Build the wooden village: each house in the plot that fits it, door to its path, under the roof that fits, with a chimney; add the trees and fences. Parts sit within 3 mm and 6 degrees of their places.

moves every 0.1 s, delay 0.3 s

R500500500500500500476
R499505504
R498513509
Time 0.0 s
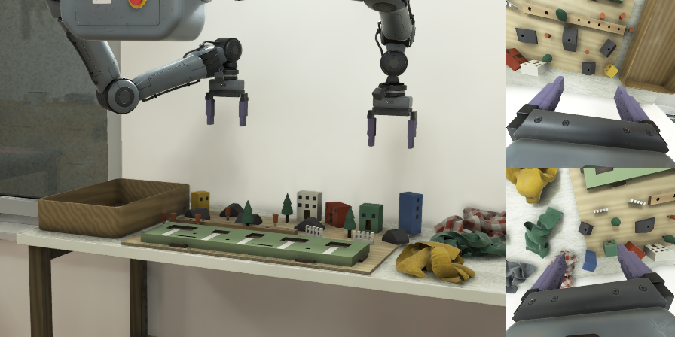C508 R594562784500600500409500541094e576465719 L485556852500600500409500541094e412531808

R496523517
R494532523
R492537527500501500500
R492538528
R493539529
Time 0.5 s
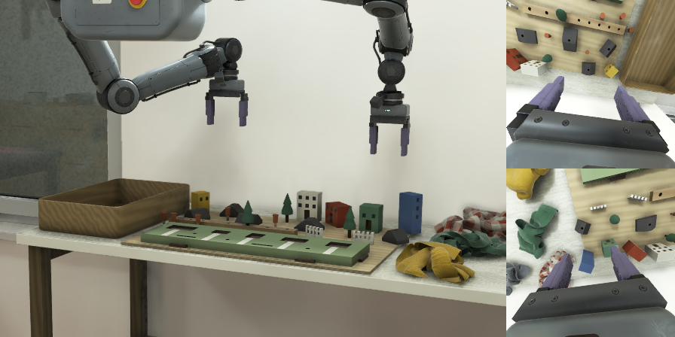C508 R593570789500600500409500541070e577468724 L485556852500600500409500541094e412531808

R493539528
R493538528
R493537527
R494531521501501500500e486518531
R496523513
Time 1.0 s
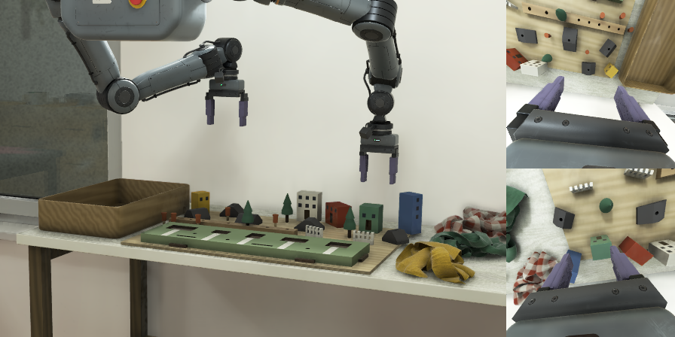C508 R589591804500600500409500542070e574481743 L485556852500600500409500541094e412531808

R500513506
hold
R500501501
hold
R500500500
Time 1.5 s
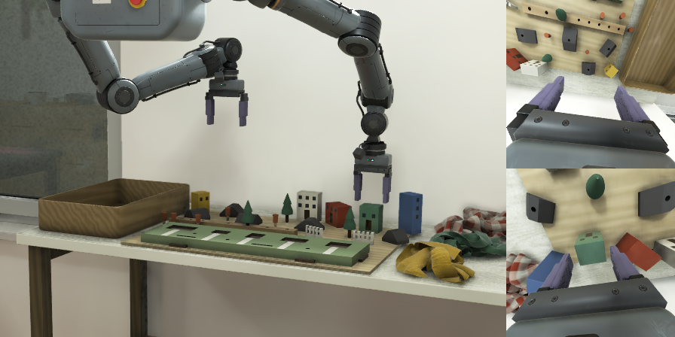C508 R587604813499600500409499542070e567490757 L484556852500600500409500541094e412531808

hold
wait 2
R500513500
R500525500500500500475
R499521500
R500510501
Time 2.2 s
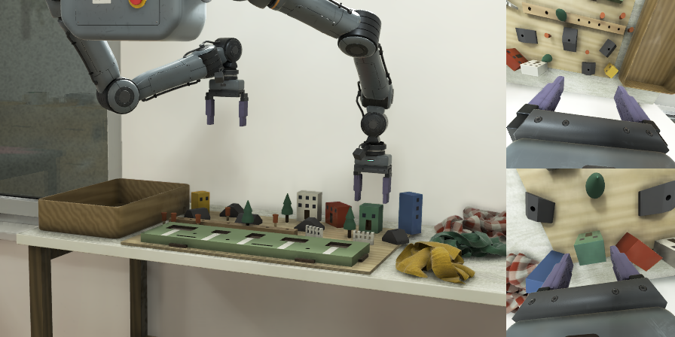C508 R587605813500600501409499542070e567490757 L485556852500600500409500541094e412531808

R502504500
hold
hold
hold
hold
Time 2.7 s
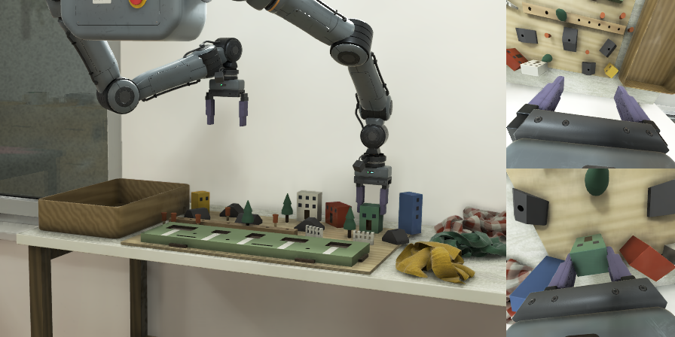C508 R587613813500600500409499542054e563495761 L485556852500600500409500541094e412531808

R499489498
R497476494
R495464485
R490459475
R486460468
R484465464
R482474459499499500500e510476457
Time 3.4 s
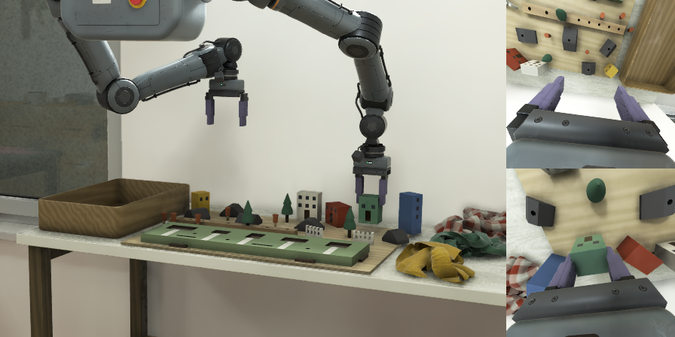C508 R586603810500600501409500542054e569489753 L485556852500600500409500541094e412531808

R480483454e506479458
R478492452e503481460
R478499451500500501500
R478504451
R478507450
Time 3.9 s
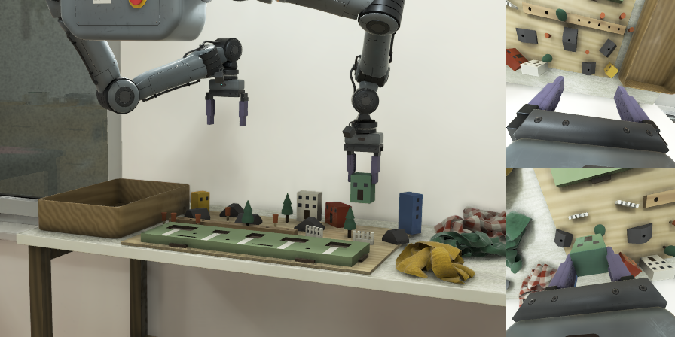C508 R576587789501600500409501542054e576476728 L485556852500600500409500541094e412531808

R479511452
R480516454
R482524459500499500500
R485530465
R490529479
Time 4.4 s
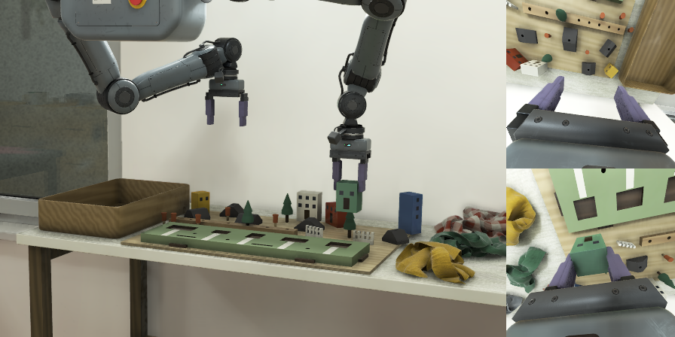C508 R563589762500600500409500542054e574468709 L485556852500600500409500541094e412531808

R496524492
R500513499
R500504500
hold
R500500500
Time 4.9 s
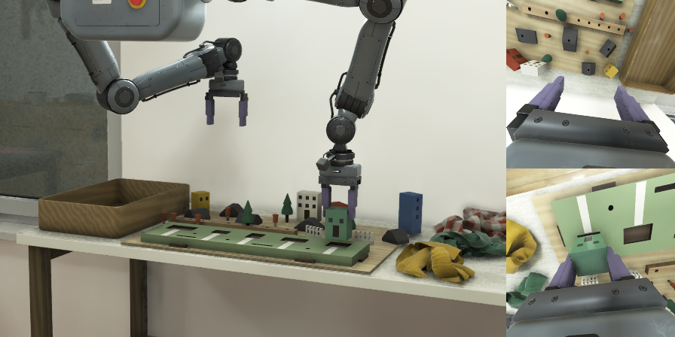C508 R556604747500600500409500541054e573471708 L484556852500600500409500541094e412531808

hold
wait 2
R501500501499500503500
R502500501498500505500
R502500501498500506500
R502501501498500505500
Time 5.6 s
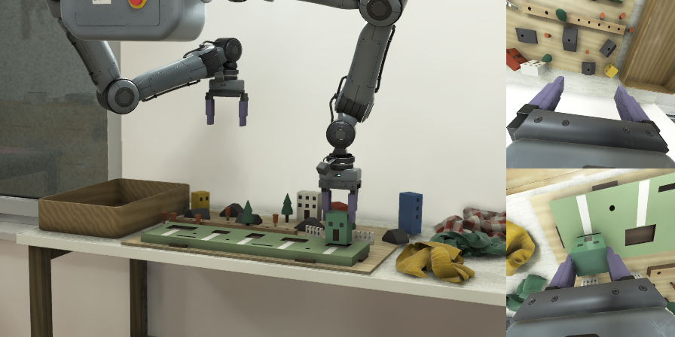C508 R556605747500600500409500541054e573472708 L484556852500600500409500541094e412532808

R501503501
R501504500
R502503500
R503501501
R501501501503500496500
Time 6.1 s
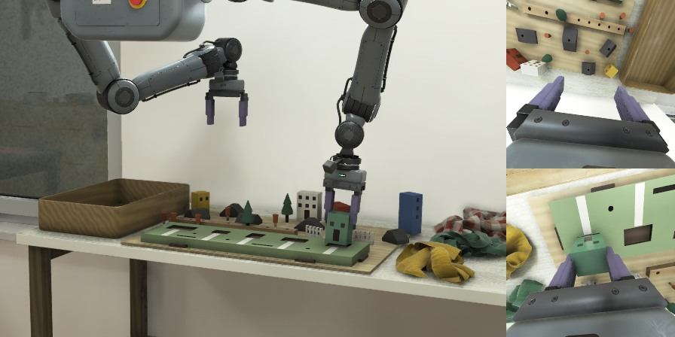C508 R557606748492600497409494541054e573473710 L485556852500600500409500541094e412532808

R498503499504500492500
R497504498503500493500
R498504498
R499503499
hold
